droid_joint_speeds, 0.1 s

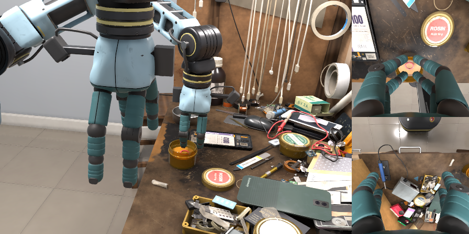R joints 130 29 -107 92 -56 94 149, 449 -101 218, 0 0 -100, 0 100 0, 112, tips 19 -66 131, 19 66 131, -19 66 131, -19 -66 131. L joints -55 147 47 91 -59 71 -49, 516 198 64, -1 0 -100, 0 -100 0, 8, tips 19 12 131, 19 -12 131, -19 -12 131, -19 12 131. Torso joints 521. Camera 543 -437 417, -9 90 -43, 99 12 4

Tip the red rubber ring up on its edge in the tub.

[0.00, 0.00, 0.00, 0.00, 0.00, 0.00, 0.00, 0.00, 0.000, 0.000, 0.000, 0.000, 0.000, 0.000, 0.000, 0.000, 0.000, 0.000, 0.000, 0.000, 0.01, -0.01, -0.02, 0.04, 0.00, -0.02, 0.01, 0.92, 0.000, 0.000, 0.000, 0.000, 0.000, 0.000, 0.000, 0.000, 0.000, 0.000, 0.000, 0.000, 0.000]
